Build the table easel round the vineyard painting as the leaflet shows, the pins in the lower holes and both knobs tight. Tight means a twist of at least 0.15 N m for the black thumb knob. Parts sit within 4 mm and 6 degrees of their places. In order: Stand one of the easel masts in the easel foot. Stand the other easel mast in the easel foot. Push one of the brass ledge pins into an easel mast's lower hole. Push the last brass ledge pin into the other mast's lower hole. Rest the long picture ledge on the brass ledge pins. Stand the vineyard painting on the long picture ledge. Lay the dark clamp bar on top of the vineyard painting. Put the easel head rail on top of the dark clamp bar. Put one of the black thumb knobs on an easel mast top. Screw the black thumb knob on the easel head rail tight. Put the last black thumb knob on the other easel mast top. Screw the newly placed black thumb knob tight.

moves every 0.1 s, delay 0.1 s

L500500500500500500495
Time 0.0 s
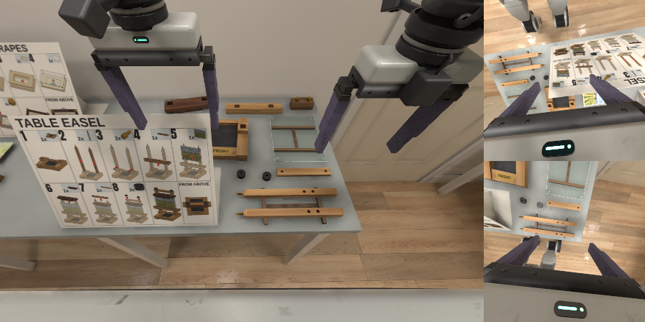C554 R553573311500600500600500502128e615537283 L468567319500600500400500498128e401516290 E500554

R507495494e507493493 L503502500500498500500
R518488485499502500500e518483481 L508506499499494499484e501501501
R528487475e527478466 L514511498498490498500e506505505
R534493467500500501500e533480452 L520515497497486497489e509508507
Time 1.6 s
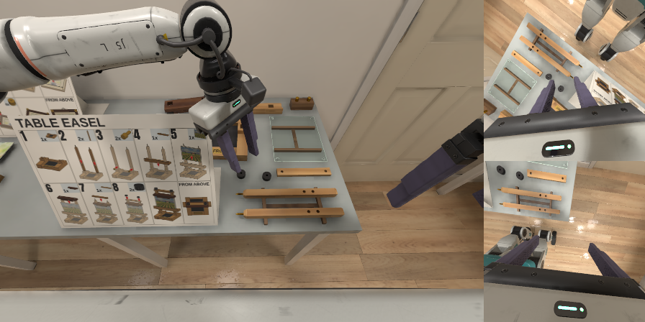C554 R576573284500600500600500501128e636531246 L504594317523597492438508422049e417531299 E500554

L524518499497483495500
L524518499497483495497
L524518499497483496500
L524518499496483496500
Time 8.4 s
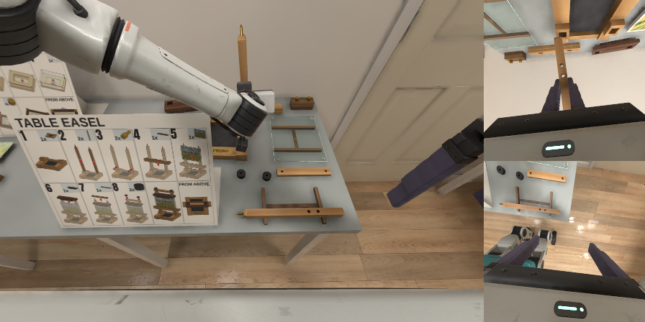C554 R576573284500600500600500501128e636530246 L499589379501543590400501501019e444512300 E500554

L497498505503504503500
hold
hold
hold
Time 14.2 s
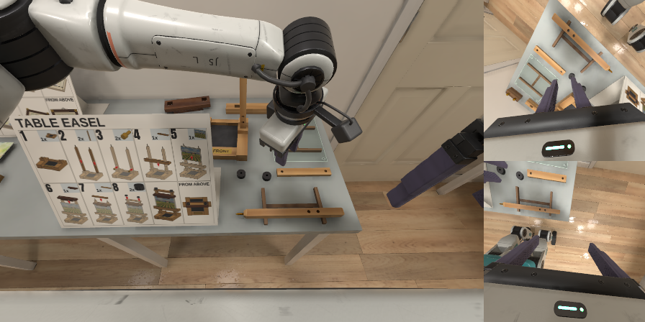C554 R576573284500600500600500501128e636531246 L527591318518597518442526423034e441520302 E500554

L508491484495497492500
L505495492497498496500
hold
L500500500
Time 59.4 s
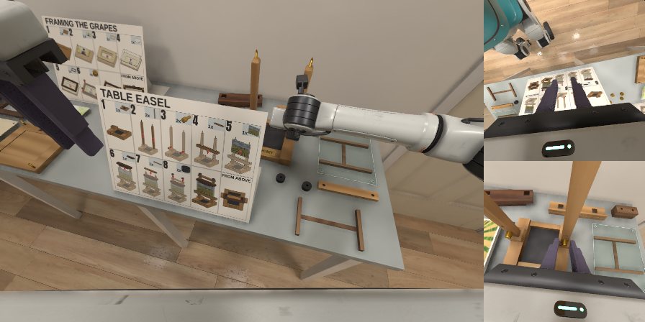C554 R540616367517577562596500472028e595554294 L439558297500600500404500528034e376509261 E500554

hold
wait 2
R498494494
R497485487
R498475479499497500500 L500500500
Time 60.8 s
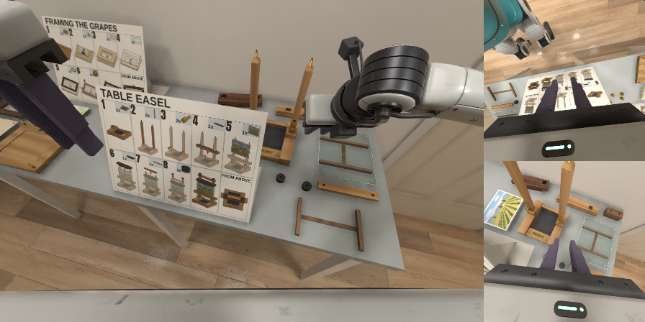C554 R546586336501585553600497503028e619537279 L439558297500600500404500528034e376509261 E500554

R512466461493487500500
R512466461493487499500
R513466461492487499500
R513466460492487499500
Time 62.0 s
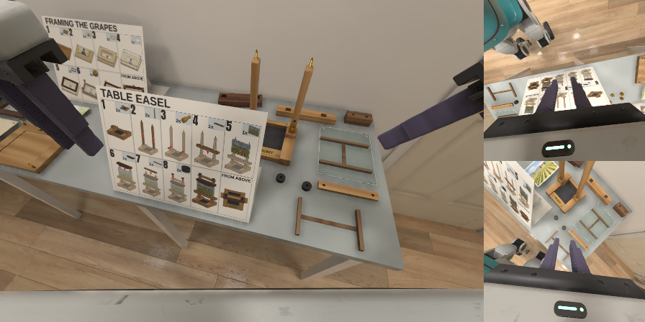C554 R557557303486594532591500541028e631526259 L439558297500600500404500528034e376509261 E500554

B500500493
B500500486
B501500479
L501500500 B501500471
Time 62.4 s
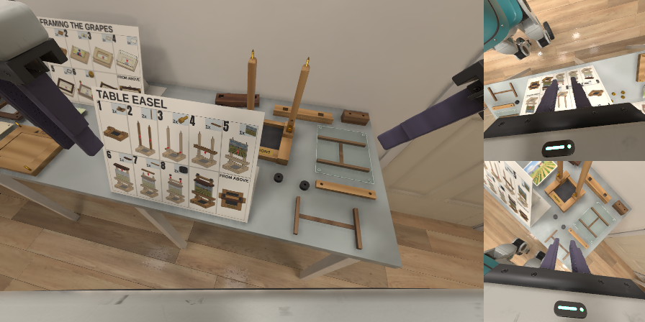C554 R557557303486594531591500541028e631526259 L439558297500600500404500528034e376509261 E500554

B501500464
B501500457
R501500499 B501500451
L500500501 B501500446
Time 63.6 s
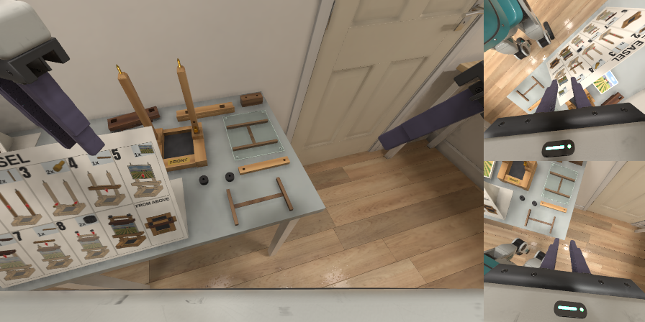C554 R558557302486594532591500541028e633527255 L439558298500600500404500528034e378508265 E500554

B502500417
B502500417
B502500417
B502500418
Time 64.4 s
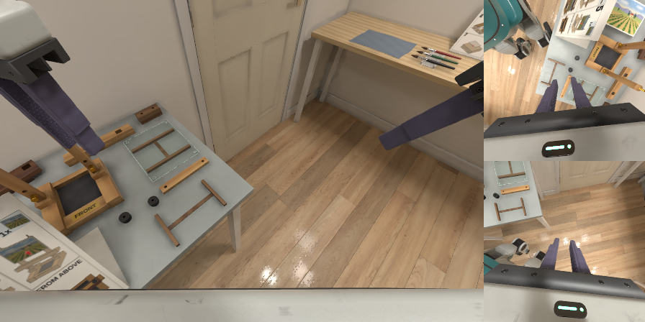C554 R558557302486594532591500541028e631527258 L439558298500600500404500528034e376508261 E500554

B502500436
B502500441
B502499446
B501499452
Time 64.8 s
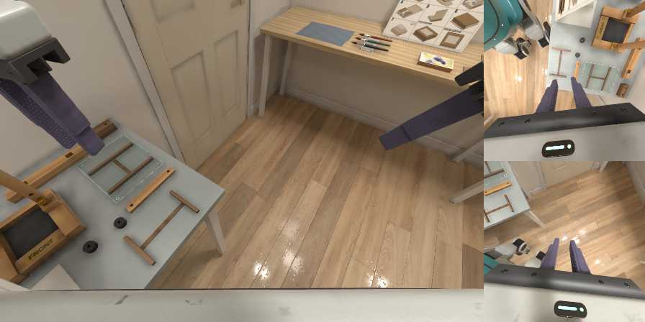C554 R558557302486594532591500541028e632527256 L439558298500600500404500528034e377508264 E500554

R500500500 B501500458
R499500500 L499500499 B501500465
B501500472
B500500479
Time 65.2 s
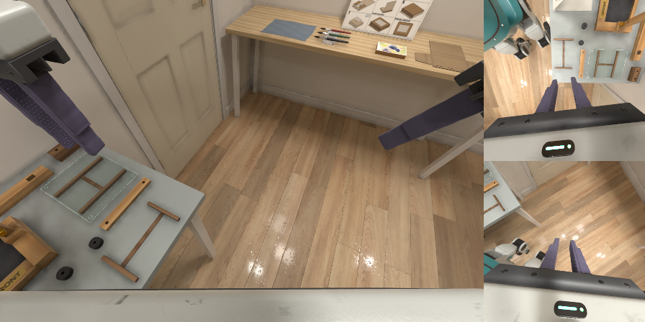C554 R558557302486594532591500541028e631527259 L439558297500600500404500528034e376509261 E500554

R500500500 B500500486
R499500500 L499500500
hold
hold
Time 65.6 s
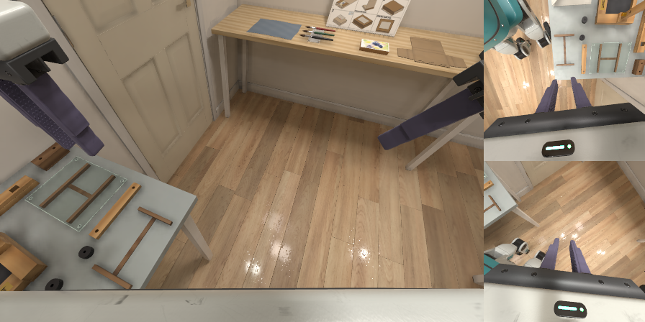C554 R557557303486594532591500541028e631526259 L439558297500600500404500528034e376509261 E500554

hold
hold
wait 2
E513497
E540491
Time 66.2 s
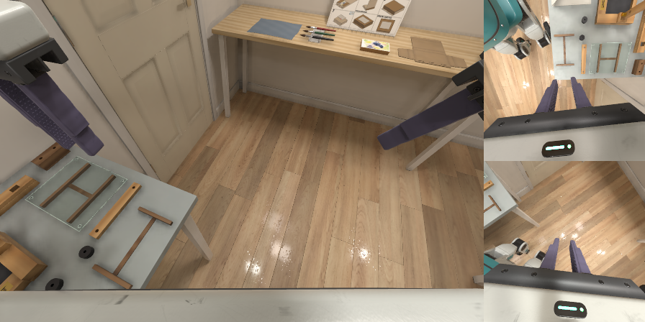C554 R558557302486594532592500540028e631527258 L440558298500600500404500529034e376509262 E500554

E574482
E604475
E622471
E623471
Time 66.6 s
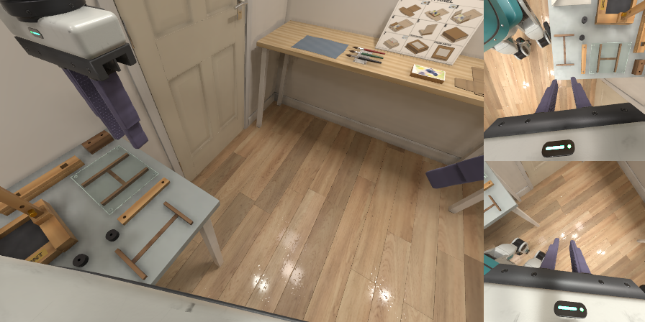C549 R580559274499594534600500502028e632528205 L469559315500600500422500563034e397510305 E522548

E608475
E577482
hold
hold
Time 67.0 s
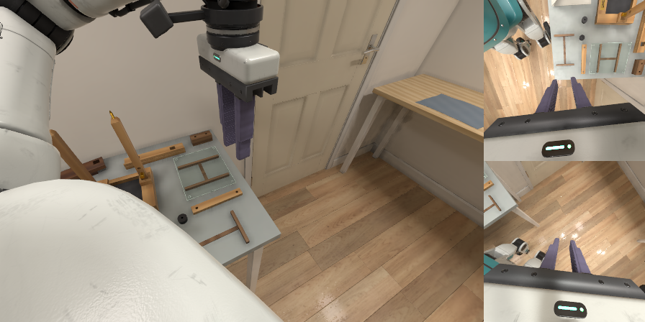C544 R591561239512594532593500464028e613530157 L503561319500600500452500588034e433512338 E545543

hold
hold
hold
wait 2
L497503504500496500500
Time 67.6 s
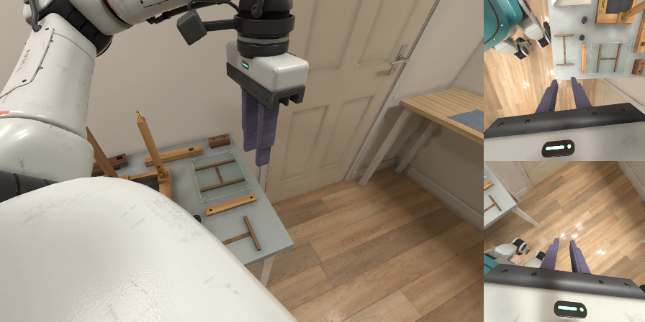C543 R591561237513594532593500463028e611530154 L505561319500600500453500588034e435512339 E546543

L494506510500492499500
L491509516501487499500
L488511520501483498500
L487512521501482498500
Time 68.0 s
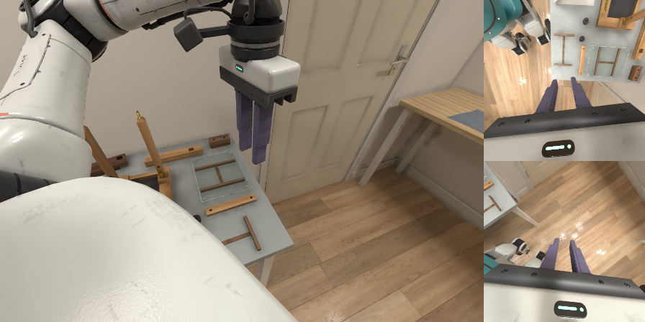C543 R591561237513594532593500463028e611530154 L502564324502600501441500581034e429517338 E546543

L487512522501482498497
L488512522502482499497
L487512522502482499500
L487513522501481499500
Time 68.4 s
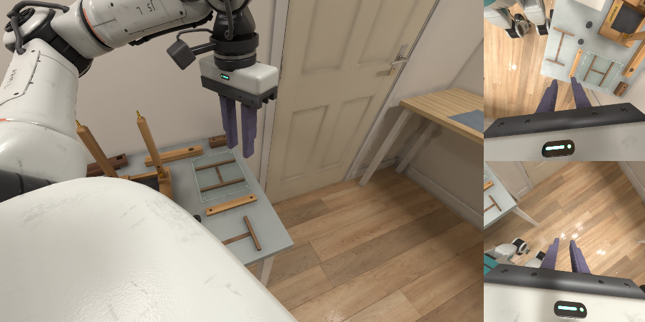C543 R591561237513594532593500463028e611530154 L496570334504600503419501559031e421523337 E546543

L487513522501481498500
L486512521501482498500
L486512520501482499500
L486512520500482500500
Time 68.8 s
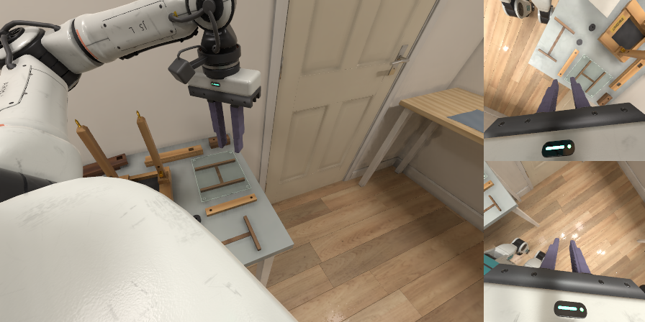C543 R591561237513594532593500463028e611530154 L490576344505600505406503533031e414528334 E546543

L485513520499482500500
L484513519499482501500
L483512518499482501500
L483512518499482501500
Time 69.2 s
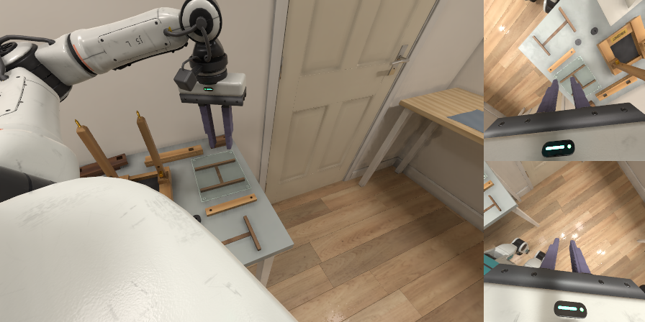C543 R591561237513594532593500463028e611530154 L484581351503600505401503510031e410532332 E546543

L483513517498482502500
L483513516497483502500
L482513516497483503500
L481512516497482503500
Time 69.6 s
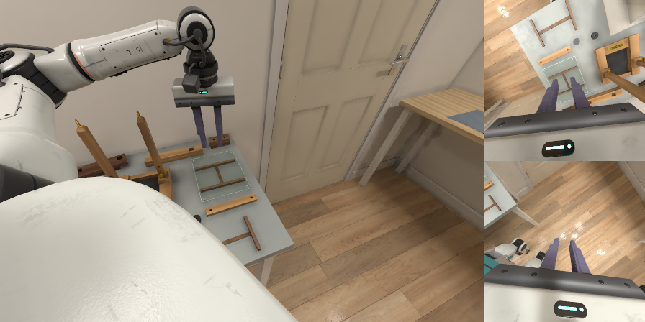C543 R591561237513594532593500463028e611530154 L475587359499600500402499480031e407534330 E546543

L481513515496482503497
L482513514495483502500
L482513513496483503500
L481512514496482503500
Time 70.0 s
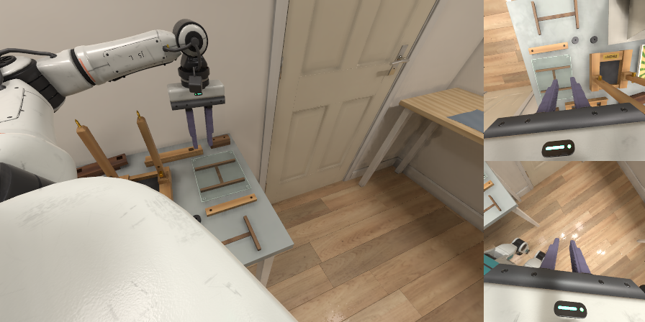C543 R591561237513594532593500463028e611530154 L467593365496600493411493455029e407535330 E546543

L481512514496482503500
L482513514497483502500
L483512514498483502500
L483512514499482502500
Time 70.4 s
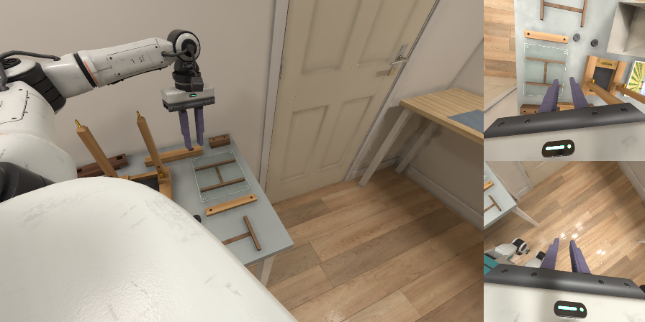C543 R591561237513594532593500463028e611530154 L458598371496599486427487433028e407536330 E546543

L483512515499482502500
L483512515500482502500
L484511514501483502500
L483512514501483501500
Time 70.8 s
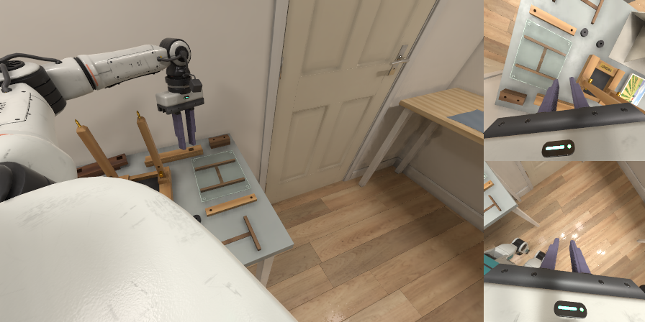C543 R591561237513594532593500463028e611530154 L452603377497599484445485418028e406537329 E546543

L484512515502482501500
L484511515503482501500
L484511515503482501500
L485511515503482501500
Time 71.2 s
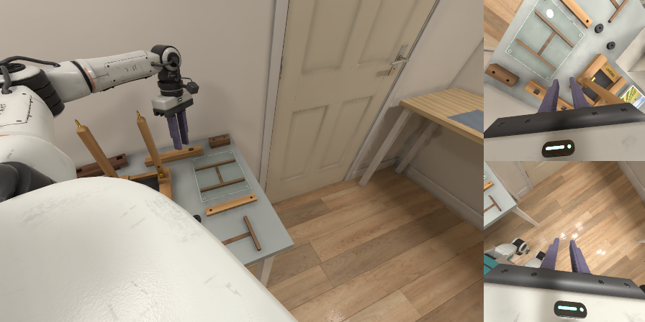C543 R591561237513594532593500463028e611530154 L445608383500599486469486406028e405537329 E546543

L485511515504482501500
L484511515504482502500
L484511515504482501500
L485511515505482501500
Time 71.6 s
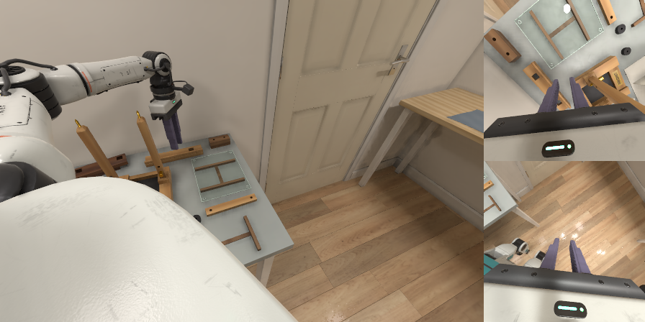C543 R591561237513594532593500463028e611530154 L438613389501600491497491400028e405538328 E546543

L484511514505482501500
L484510514504482501500
L484510515503483501500
L488509512503487501500
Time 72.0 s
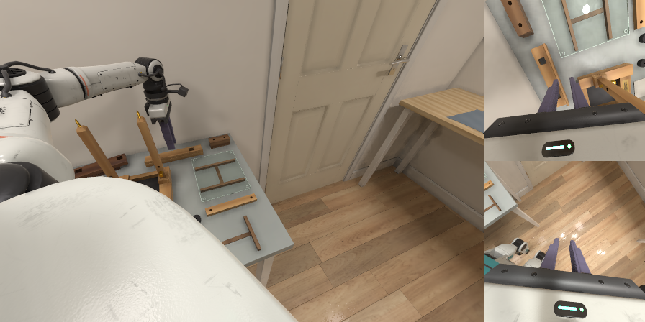C543 R591561237513594532593500463028e611530154 L430618396501600497527497404028e405538328 E546543

L491506508503490501500
L495503504
hold
hold
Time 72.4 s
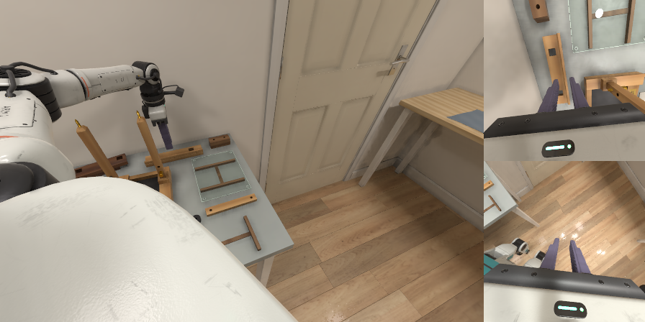C543 R591561237513594532593500463028e611530154 L427620399500600500536500407028e405539328 E546543

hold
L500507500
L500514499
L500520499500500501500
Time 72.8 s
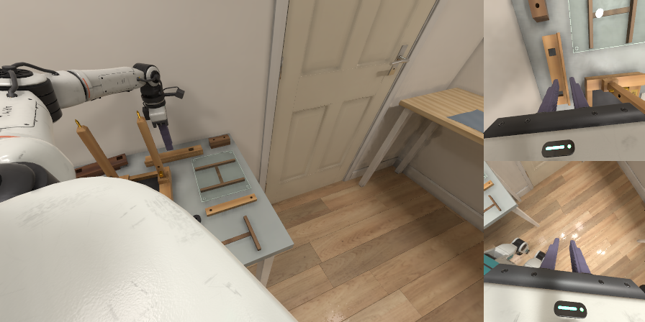C543 R591561237513594532593500463028e611530154 L427623398500600500536500407028e405539329 E546543

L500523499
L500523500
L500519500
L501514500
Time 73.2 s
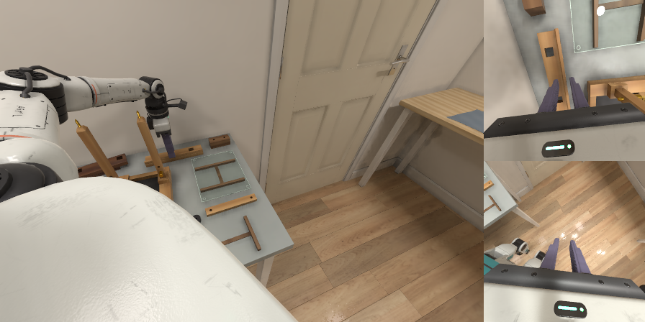C543 R591561237513594532593500463028e611530154 L427632398499600500536500407028e408540330 E546543

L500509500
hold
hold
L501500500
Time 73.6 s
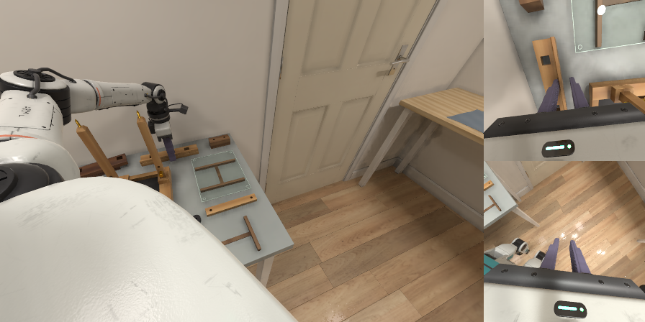C543 R591561237513594532593500463028e611530154 L427635398499600500536500407029e408540331 E546543

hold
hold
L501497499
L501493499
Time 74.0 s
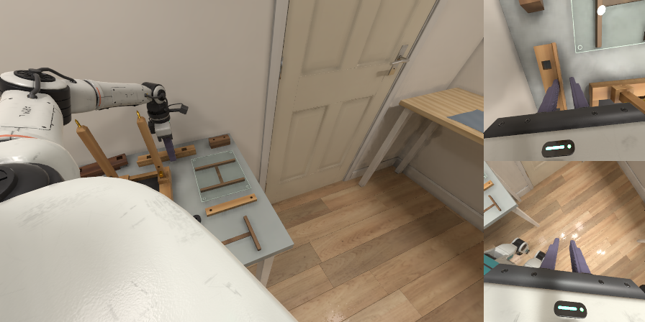C543 R591561237513594532593500463028e611530154 L427634398499600500536500407029e408540331 E546543

L500487500
L500482500
L500478500
L500476500
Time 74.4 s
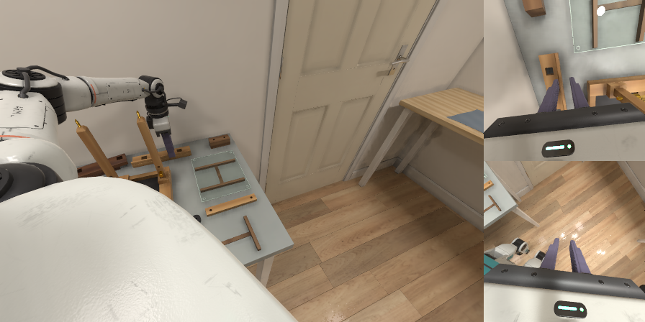C543 R591561237513594532593500463028e611530154 L427626398499600500535500407028e406539329 E546543

L499479500
L499484500
L500491500
L500497500
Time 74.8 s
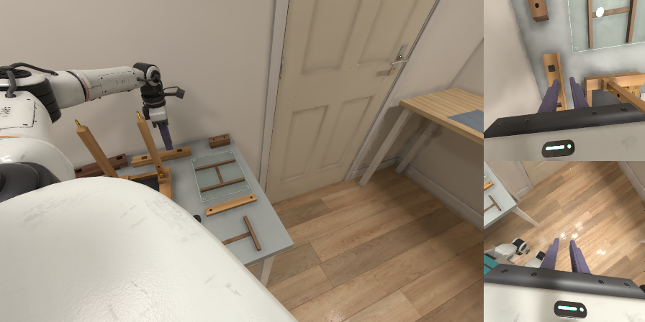C543 R591561237513594532593500463028e611530154 L427620398500600500536500407028e405539328 E546543

hold
hold
L495505500
L489511500
L484517500500501499500
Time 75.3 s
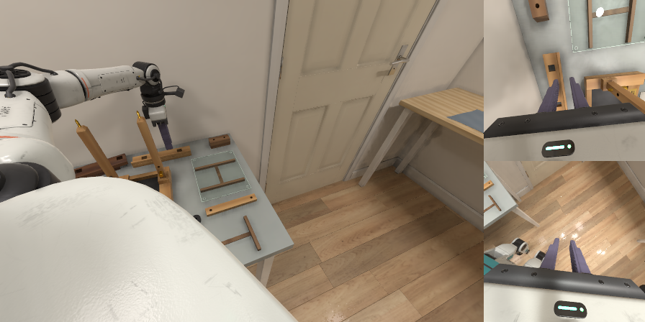C543 R591561237513594532593500463028e611530154 L425622398499600500536500407028e404539328 E546543

L483522501
L487524501
L495522501
L499517500
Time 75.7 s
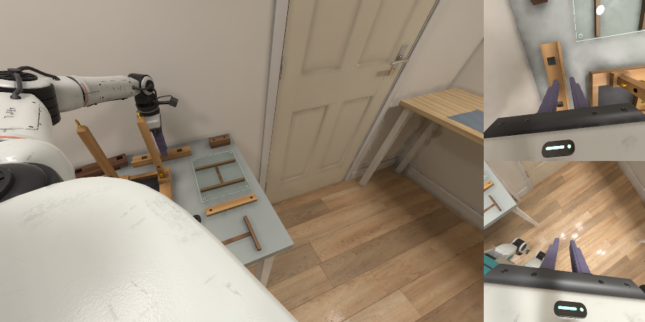C543 R591561237513594532593500463028e611530154 L420631398500600500535500406028e406540329 E546543

L500512500
L500506500500500500500
hold
hold
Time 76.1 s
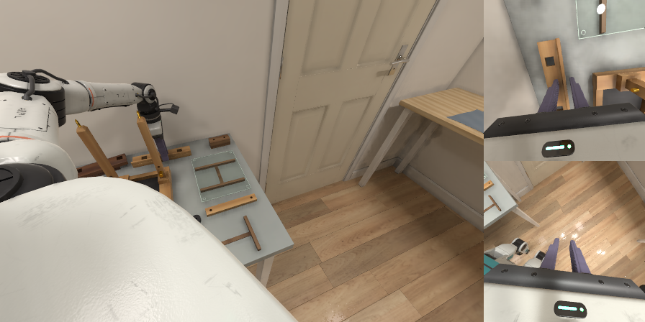C543 R591561237513594532593500463028e611530154 L420635398500600500535500406028e407541330 E546543

L500496500
L500492500
L499486500
L500480500
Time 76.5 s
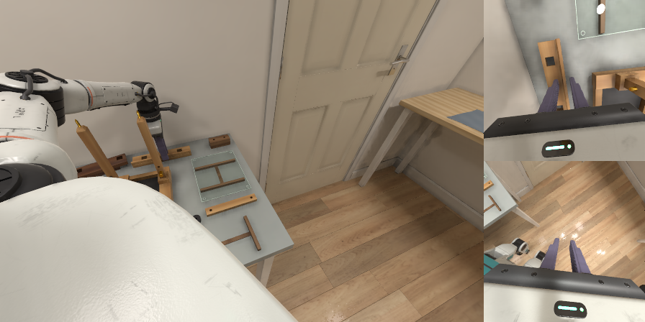C543 R591561237513594532593500463028e611530154 L420633398500600500535500406028e405540329 E546543

L500476500
L500476500
L500481500
L500486500
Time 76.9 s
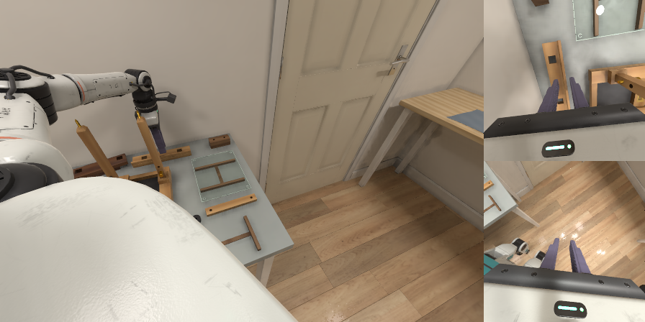C543 R591561237513594532593500463028e611530154 L420622399500600500535500406028e403539327 E546543

hold
L500498500
hold
hold
L497505499
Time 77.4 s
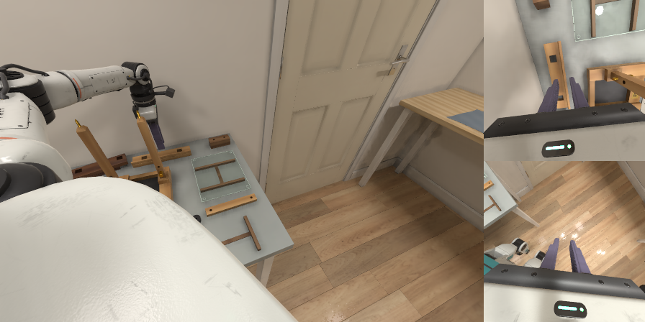C543 R591561237513594532593500463028e611530154 L420620398500600500535500406028e403539326 E546543

L492512497
L488519496
L488522496500501500500
L493523498
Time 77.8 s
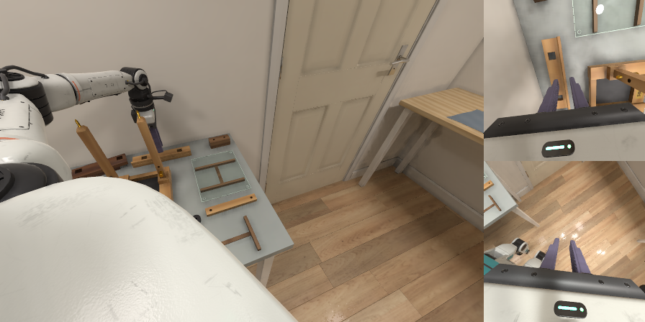C543 R591561237513594532593500463028e611530154 L415627397500600500534500406028e402539326 E546543

L498521499
L500516500
L500510500
L500505500
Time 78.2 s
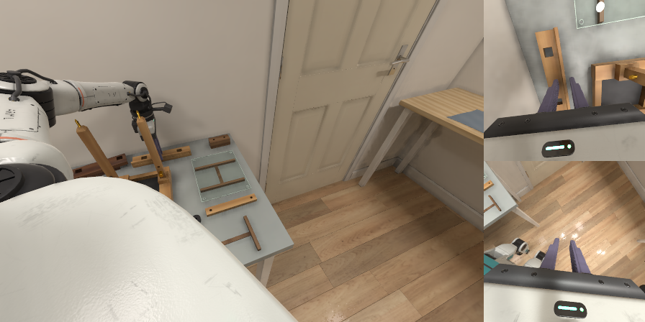C543 R591561237513594532593500463028e611530154 L415634397500600500534500406028e404540327 E546543

hold
hold
hold
L500500500500500500472
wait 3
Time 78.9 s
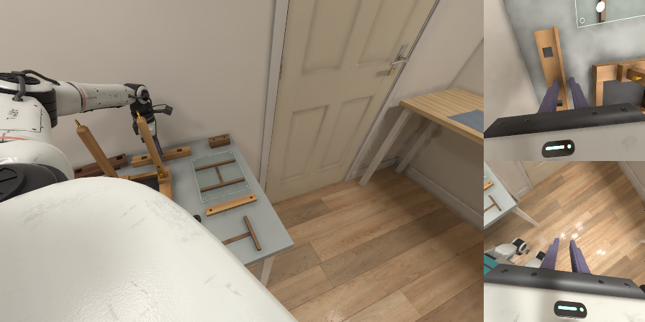C543 R591561237513594532593500463028e611530154 L415635397500600500534500406028e404540327 E546543

hold
hold
hold
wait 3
L500490500
